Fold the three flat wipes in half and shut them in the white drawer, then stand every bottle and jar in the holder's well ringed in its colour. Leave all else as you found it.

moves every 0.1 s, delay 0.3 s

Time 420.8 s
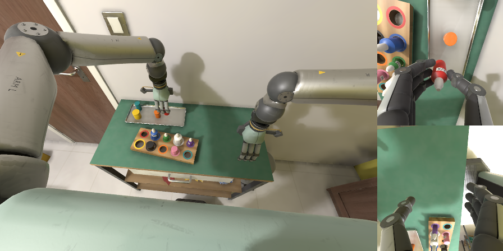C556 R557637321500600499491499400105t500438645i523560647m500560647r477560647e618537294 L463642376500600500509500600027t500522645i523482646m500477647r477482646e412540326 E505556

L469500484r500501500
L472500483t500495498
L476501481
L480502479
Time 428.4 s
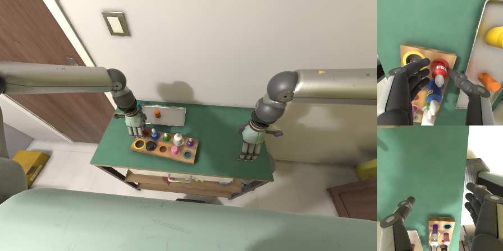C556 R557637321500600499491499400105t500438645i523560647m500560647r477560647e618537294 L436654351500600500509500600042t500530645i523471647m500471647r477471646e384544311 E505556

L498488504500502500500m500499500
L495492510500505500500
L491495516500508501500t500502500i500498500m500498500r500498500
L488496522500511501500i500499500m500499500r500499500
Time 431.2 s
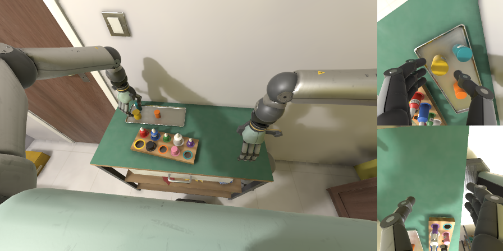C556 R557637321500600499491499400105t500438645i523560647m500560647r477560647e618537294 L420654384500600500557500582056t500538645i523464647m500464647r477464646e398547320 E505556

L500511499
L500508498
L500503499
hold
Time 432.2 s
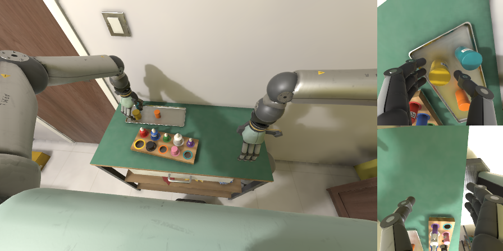C556 R557637321500600499491499400105t500438645i523560647m500560647r477560647e618537294 L420661384500600500557500582055t500537645i523464647m500464647r477464646e399551321 E505556

Lt500495500i500505500m500505500r500505500
Lt500496499i500501500m500501500r500500499
Lt500494498i500502499m500504499r500501500
Lt500492497i500503499m500506498r500502499
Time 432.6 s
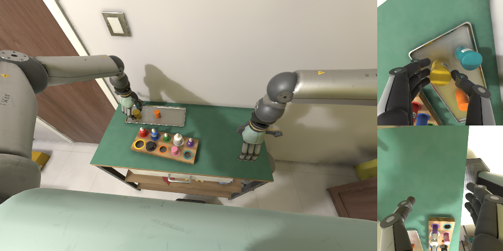C556 R557637321500600499491499400105t500438645i523560647m500560647r477560647e618537294 L420661384500600500557500582040t500531645i523473647m500472647r477473646e399551321 E505556

hold
Lt500493498i500503499m500508498r500504499
Lm500509498
Lt500494499r500502500
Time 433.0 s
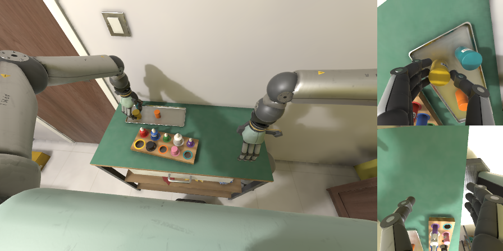C556 R557637321500600499491499400105t500438645i523560647m500560647r477560647e618537294 L420661384500600500557500582038t500528645i523475646m500472647r477474646e399551321 E505556

Li500501500m500510498
hold
hold
L501494499
L501488499
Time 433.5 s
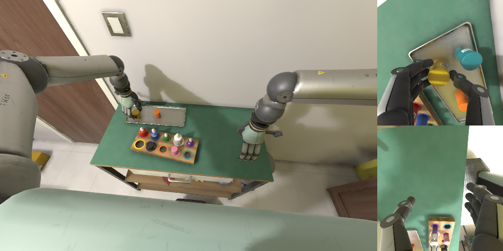C556 R557637321500600499491499400105t500438645i523560647m500560647r477560647e618537294 L420661384500600500557500582037t500527644i523478645m500471647r477477645e399551321 E505556

L500484499
L500482498
L500483498
L500485498
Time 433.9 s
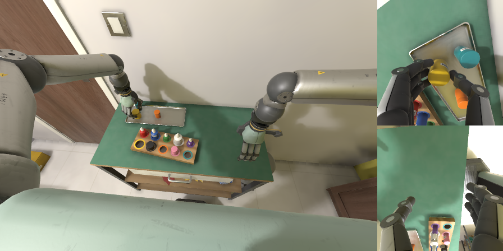C556 R557637321500600499491499400105t500438645i523560647m500560647r477560647e618537294 L421659384500600500557500582037t500527644i523478645m500472647r477477645e399550321 E505556

L500487494
L500489488
L499490480500501500500
L498491472
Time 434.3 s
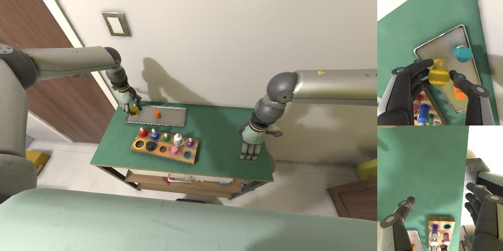C556 R557637321500600499491499400105t500438645i523560647m500560647r477560647e618537294 L420652384500600500557499582037t500527644i523478645m500472647r477477645e397546320 E505556

L498491467500501500500
L498493464e480493484
L498494464499501500500
L499496466
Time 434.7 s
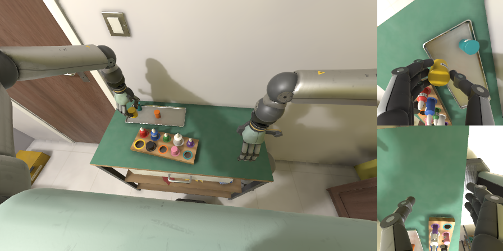C556 R557637320500600499491499400105t500438645i523560647m500560647r477560647e618537294 L420648376500600500558500581037t500527644i523479645m500472647r477477645e389543315 E505556

L501497467500501500500
L503497468500502500500
L506497468
L510498468
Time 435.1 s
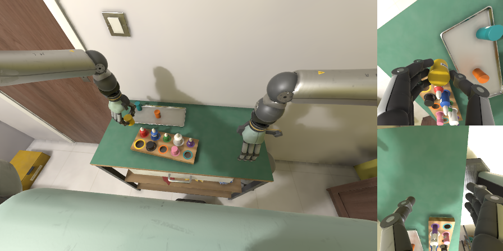C556 R557637321500600499491499400105t500438645i523560647m500560647r477560647e618537294 L419646360500600500559500580037t500527644i523479645m500472647r477477645e378541305 E505556

L513499471500501499500
L514499475500502499500
L518501477499502500500e502498503
L521504480499502500500e508498509
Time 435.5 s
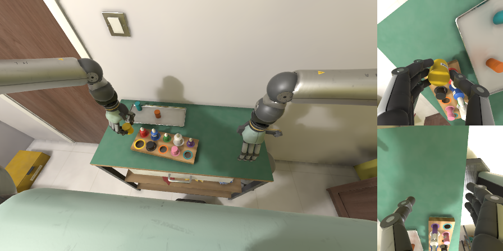C556 R557637321500600499491499400105t500438645i523560647m500560647r477560647e618537294 L421645348500600500561500579037t500527644i523479645m500472647r477477645e373541301 E505556

L521507485499502500500
L517508489
L510508494500501500500
L503509497
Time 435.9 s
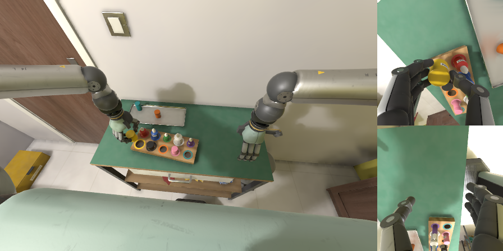C556 R557637321500600499491499400105t500438645i523560647m500560647r477560647e618537294 L430647338500600500563500577037t500527644i523479645m500472647r477477645e375541302 E505556

L500508499
L499506499
L500503499
hold
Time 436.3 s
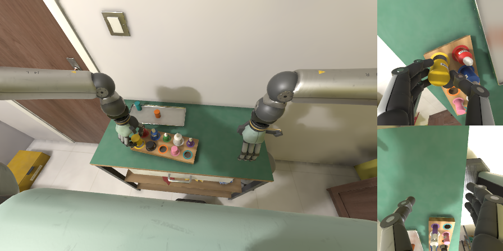C556 R557637321500600499491499400105t500438645i523560647m500560647r477560647e618537294 L433650336500600500564500576037t500527644i523479645m500472647r477477645e376542304 E505556

L500499499
hold
hold
hold
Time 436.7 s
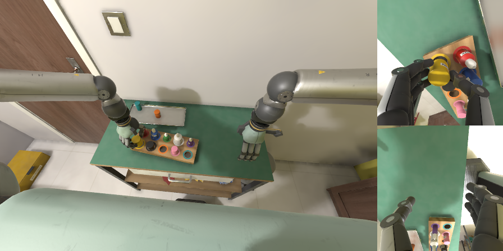C556 R557637321500600499491499400105t500438645i523560647m500560647r477560647e618537294 L433652336500600500565500576037t500527644i523479645m500472647r477477645e376543304 E505556

L500500500
L500502500
L500503500
L500503500
L500502500
L500501500t500494499i500501500m500511497
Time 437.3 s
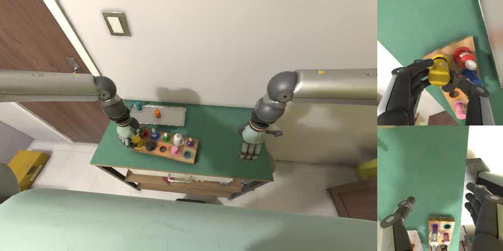C556 R557637321500600499491499400105t500438645i523560647m500560647r477560647e618537294 L433653336500600500565500576037t500527644i523479645m500472647r477477645e377544304 E505556

L500500499
L500500499
hold
hold
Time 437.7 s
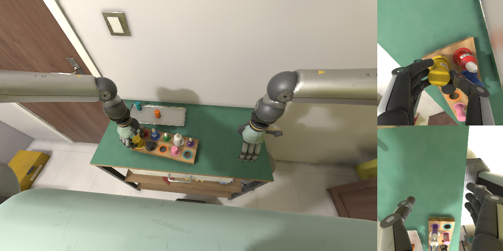C556 R557637321500600499491499400105t500438645i523560647m500560647r477560647e618537294 L433654336500600500565500576037t500527645i523479645m500472647r477478645e377544305 E505556

hold
L500500499
L500502499t500494499m500509498
L500504499
L501505499
L501506499i500499500
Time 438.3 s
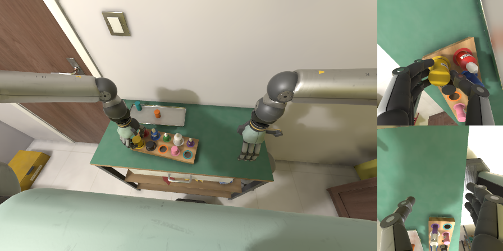C556 R557637321500600499491499400105t500438645i523560647m500560647r477560647e618537294 L433655337500600500565500576037t500527645i523479645m500472646r477478645e377545305 E505556

L500506499
L500505499e499509500
L500504499e498510499
L500504499t500495499
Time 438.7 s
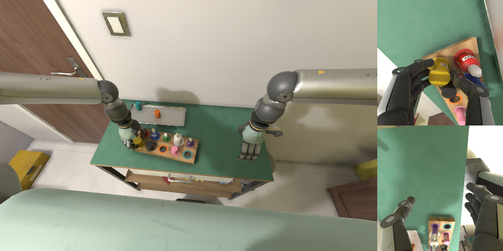C556 R557637321500600499491499400105t500438645i523560647m500560647r477560647e618537294 L433658337500600500564500576037t500528645i523479645m500472646r477478645e377546306 E505556

L500503499
hold
hold
hold
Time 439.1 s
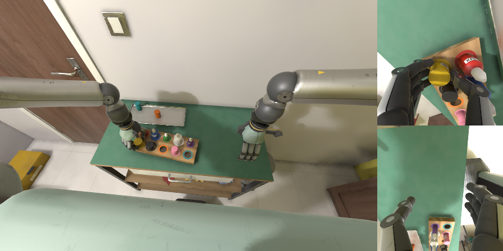C556 R557637321500600499491499400105t500438645i523560647m500560647r477560647e618537294 L433660336500600500565500576038t500528645i523479645m500472646r477478645e377550305 E505556

Lt500497499m500504499
Lt500499500m500501500
Lt500501500i500499500m500499500r500499500
Lt500501500
Lt500502500i500498500m500499500r500498500
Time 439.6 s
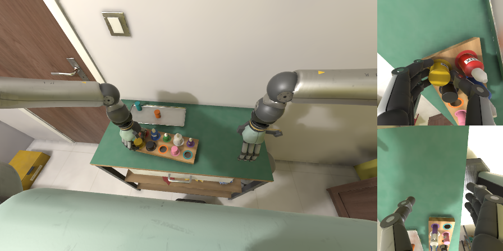C556 R557637321500600499491499400105t500438645i523560647m500560647r477560647e618537294 L433660336500600500565500576039t500528645i523479645m500472647r477478645e377550305 E505556

Li500498500m500499500r500498500
Lt500505500i500494500m500495500r500494500
Lt500505500i500492501m500495500r500493501
Li500492501r500493501
Lm500499500
Lm500501500
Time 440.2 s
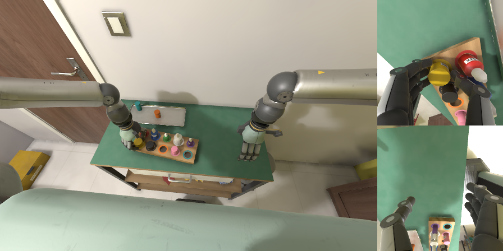C556 R557637321500600499491499400105t500438645i523560647m500560647r477560647e618537294 L433660336500600500565500576045t500531645i523474646m500468647r477474646e377550305 E505556

hold
Li500499500r500499500
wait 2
L500491499
L500482499
L501476499
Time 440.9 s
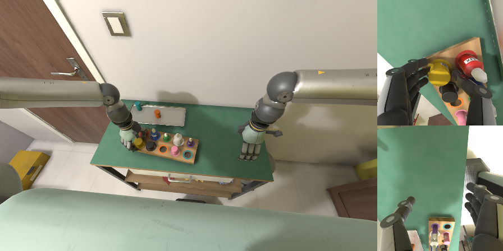C556 R557637321500600499491499400105t500438645i523560647m500560647r477560647e618537294 L433660336500600500565500576050t500534645i523468646m500467647r477468646e377550305 E505556

L500476498
L500477499
L500480500
L498484505500497500500
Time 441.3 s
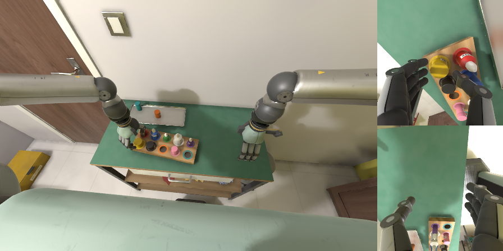C556 R557637321500600499491499400105t500438645i523560647m500560647r477560647e618537294 L433651336500600500564500576050t500534645i523468646m500467647r477468646e375546303 E505556

L496489512500495500500m500501500
L493491521500491500500
L490492529500488501500
L488493535500485501500
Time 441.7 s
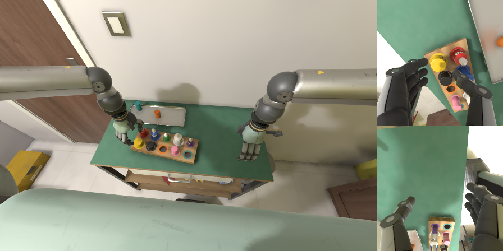C556 R557637321500600499491499400105t500438645i523560647m500560647r477560647e618537294 L432645339501600500561500579050t500534645i523468646m500467647r477468646e374543302 E505556

L488494538500484500500t500499500i500501500e511496511
L489496539500484500500e516496515
L490497537500485500500
L491499536501485500500
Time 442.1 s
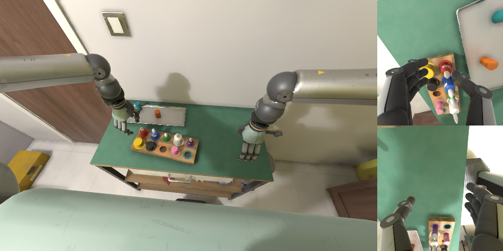C556 R557637321500600499491499400105t500438645i523560647m500560647r477560647e618537294 L428642352500600500546500589049t500534645i523468646m500467647r477468646e377542304 E505556

L493501535501486501500m500501500r500501500
L494503537500485501500
L494504539500485500500
L494505539501485500500
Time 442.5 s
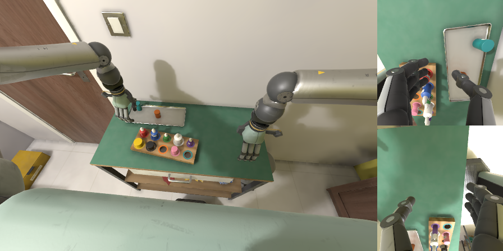C556 R557637321500600499491499400105t500438645i523560647m500560647r477560647e618537294 L423642368501600500524500597048t500534645i523468646m500467647r477468646e383542310 E505556

L495505538501486501500m500501500
L495505535501487501500
L495505532501488501500
L496504525500490500500
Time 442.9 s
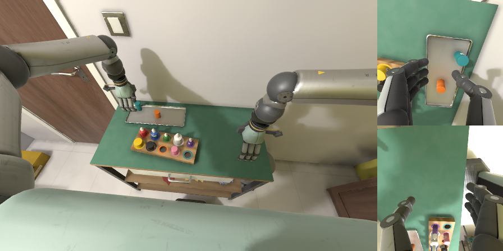C556 R557637321500600499491499400105t500438645i523560647m500560647r477560647e618537294 L421644387500600499499501600047t500534645i523468646m500468647r477468646e398546321 E505556

L497503518500493500500
L498500510501496501500
hold
hold
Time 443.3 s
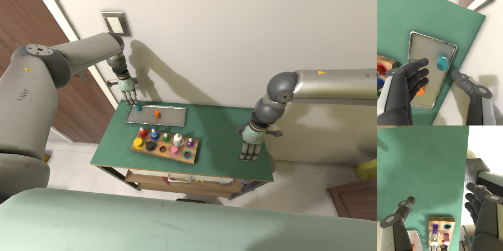C556 R557637320500600499491499400105t500438645i523560647m500560647r477560647e618537294 L420646398501600499485501599047t500534645i523468646m500469647r477468646e412551326 E505556

hold
hold
hold
hold
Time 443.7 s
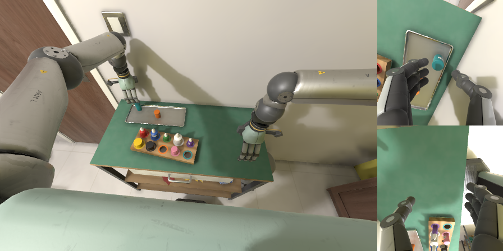C556 R557637320500600499491499400105t500438645i523560647m500560647r477560647e618537294 L420646400500600500483500598047t500534645i523468646m500469647r477468646e417553328 E505556

hold
L500499496
hold
hold
hold
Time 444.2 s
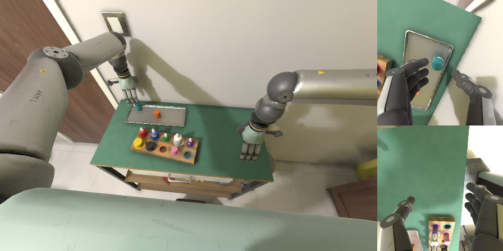C556 R557637320500600499491499400105t500438645i523560647m500560647r477560647e618537294 L419646400500600500483500598047t500534645i523468646m500469647r477468646e417553328 E505556

L501503496
L501507494
L501510494
L501511495
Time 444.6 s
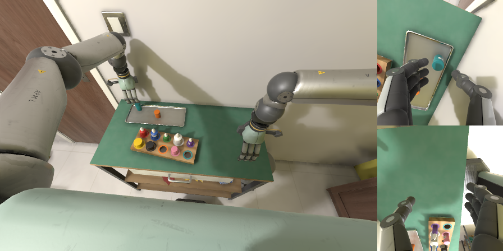C556 R557637320500600499491499400105t500438645i523560647m500560647r477560647e618537294 L420647400500600500483500598047t500534645i523468646m500469647r477468646e416553328 E505556

L501512496
L500512497
L500513498
L500513498
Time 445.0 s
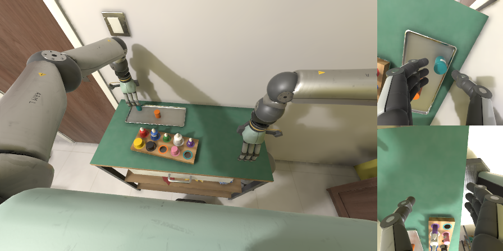C556 R557637320500600499491499400105t500438645i523560647m500560647r477560647e618537294 L420652399500600500483500598047t500534645i523468646m500469647r477468646e416555328 E505556

L500510498
L500508497
hold
hold
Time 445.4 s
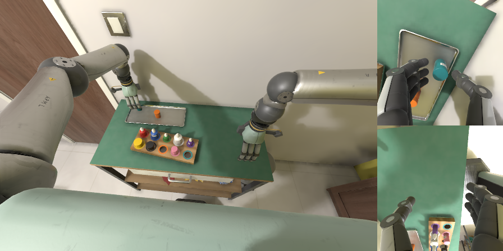C556 R557637320500600499491499400105t500438645i523560647m500560647r477560647e618537294 L420658399500600500483500598047t500534645i523468646m500469647r477468646e418560328 E505556

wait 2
Lt500498500i500501500m500502500r500501500
Lt500494500i500505500m500506500r500505500
Lt500491500i500508500m500509500r500508500
Lt500489500i500511500m500505500r500511500
Lt500494500i500505500m500506500r500505500
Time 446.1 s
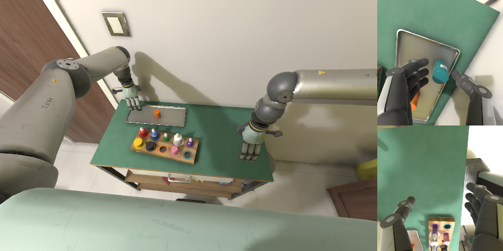C556 R557637320500600499491499400105t500438645i523560647m500560647r477560647e618537294 L420659399500600500483500598046t500533645i523468646m500469647r477469646e418560328 E505556

Lt500495500i500505500m500505500r500505500
Lt500497499i500500499m500503499r500500499
Lt500494498i500501500m500503499r500501500
Lt500492497i500502499m500504498r500502499
